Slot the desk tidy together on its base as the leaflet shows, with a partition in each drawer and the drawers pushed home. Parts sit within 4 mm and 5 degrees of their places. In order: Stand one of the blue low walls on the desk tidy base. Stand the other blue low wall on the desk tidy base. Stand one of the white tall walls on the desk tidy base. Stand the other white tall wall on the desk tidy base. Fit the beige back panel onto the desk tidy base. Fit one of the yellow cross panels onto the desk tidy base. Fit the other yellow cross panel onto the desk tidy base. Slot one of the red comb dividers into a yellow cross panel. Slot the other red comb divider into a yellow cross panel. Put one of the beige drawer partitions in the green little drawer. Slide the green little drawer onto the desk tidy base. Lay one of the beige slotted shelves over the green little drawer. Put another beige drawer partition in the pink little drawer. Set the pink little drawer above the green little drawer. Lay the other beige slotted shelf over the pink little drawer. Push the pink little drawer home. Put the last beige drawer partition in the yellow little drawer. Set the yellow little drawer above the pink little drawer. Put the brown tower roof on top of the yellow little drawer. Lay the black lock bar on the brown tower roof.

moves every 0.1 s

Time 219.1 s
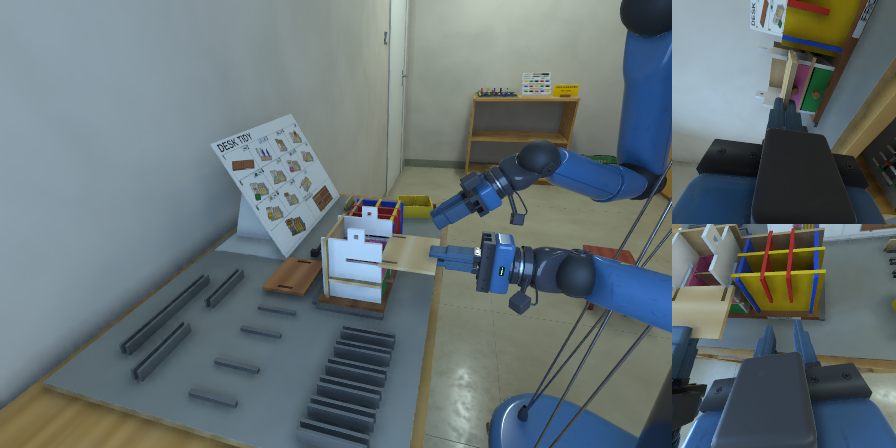C524 R551582437419557510512500599028e672569455 L539581400406499533499600500005e634564313

L483499505
L480499506
R500500500 L481500506
L479499506
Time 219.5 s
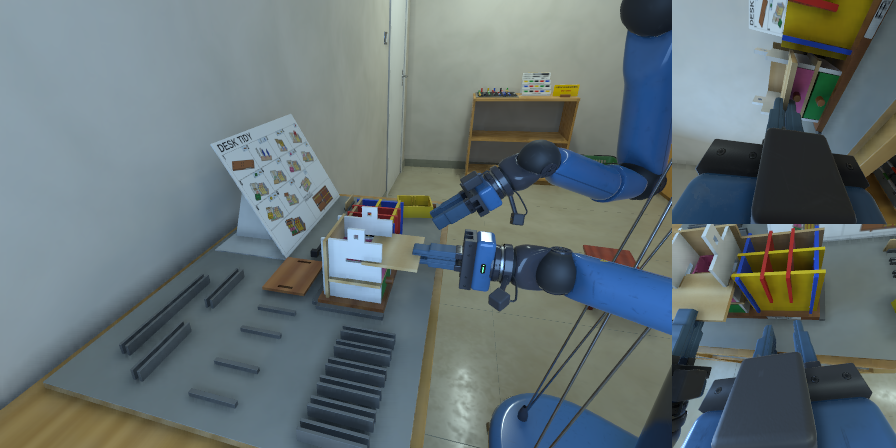C524 R551582437419557510512500599028e672569455 L531581402406499533499600500005e634566321

L479499504
L484499503
L491499502
L496500501
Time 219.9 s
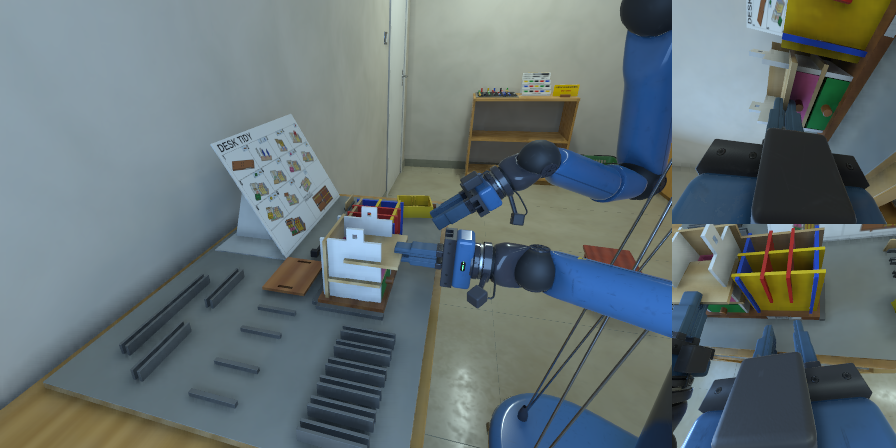C524 R551582437419557510512500599028e672569455 L524581404405499532499600500005e633568326

L498500501500500499500
L497500501
hold
hold
hold
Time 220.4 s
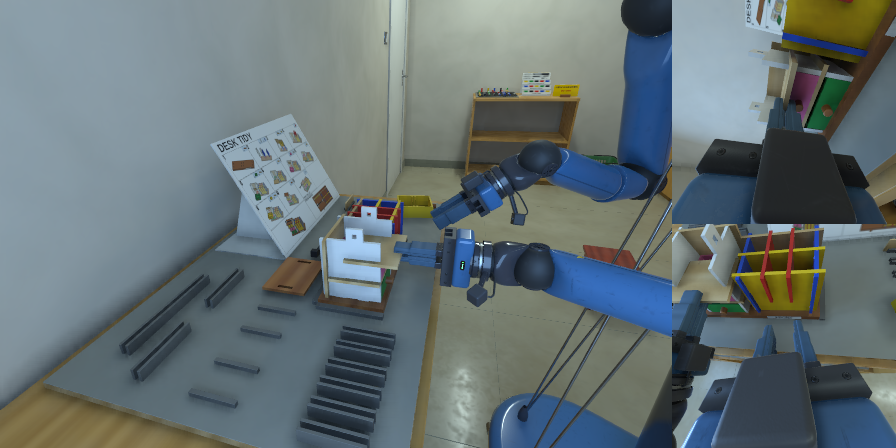C524 R551582437419557510512500599028e672569455 L524581404405500532500600500005e632568327

hold
L502500500
L506500499
L506500498
L504500498
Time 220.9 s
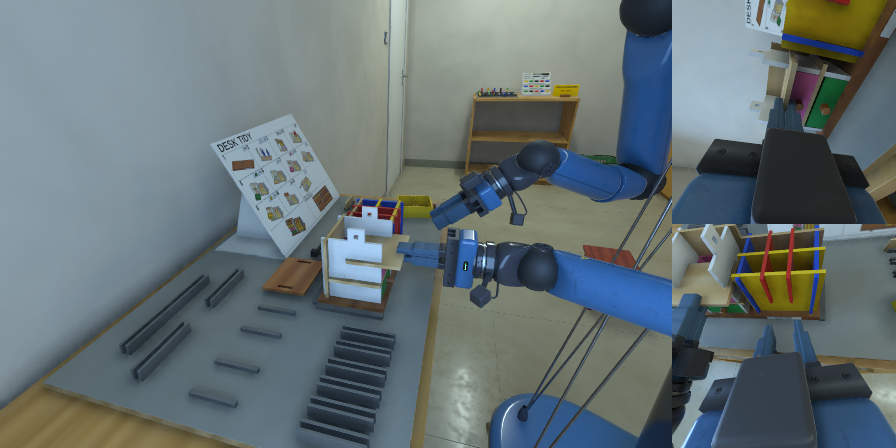C524 R551582437419558510512500599028e672569455 L525581404405500532500600500005e633568325

hold
hold
hold
hold
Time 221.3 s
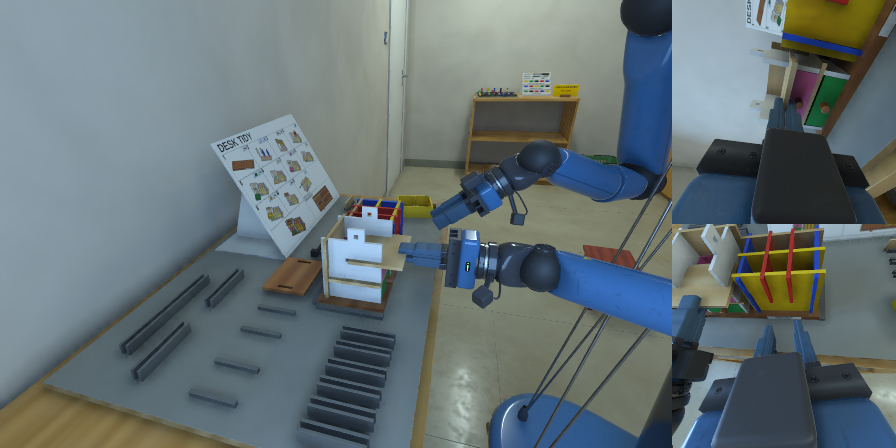C524 R551582437419557510512500599028e672569455 L526581403405500532500600500005e633568325

L499500501
L498499501
L496499501
L495499502
